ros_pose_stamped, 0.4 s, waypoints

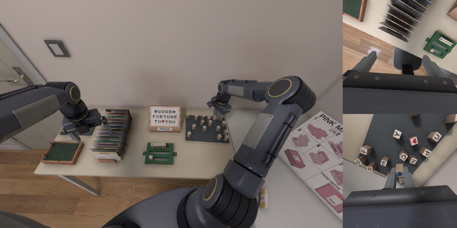R 477 -471 102, 0 0 -100, 97 24 0, 16. L 444 165 276, 0 0 -100, 0 -100 0, 110. Base. Camera 46 -27 776, 61 -22 -76, -34 -94 0
right_pose: {position: {x: 0.4772, y: -0.4705, z: 0.1023}, orientation: {x: -0.616, y: -0.788, z: -0.001, w: 0.001}}
right_gripper: {position: 0.0159}
left_pose: {position: {x: 0.4444, y: 0.1646, z: 0.2757}, orientation: {x: -1.000, y: 0.000, z: 0.001, w: 0.001}}
left_gripper: {position: 0.1100}
base: {forward: 0.0000, left: 0.0000, turn_left: 0.000}

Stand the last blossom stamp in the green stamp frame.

right_pose: {position: {x: 0.4506, y: -0.3120, z: 0.1066}, orientation: {x: -0.724, y: -0.690, z: -0.001, w: -0.001}}
right_gripper: {position: 0.0000}
left_pose: {position: {x: 0.4445, y: 0.1649, z: 0.2757}, orientation: {x: -1.000, y: 0.000, z: 0.000, w: 0.001}}
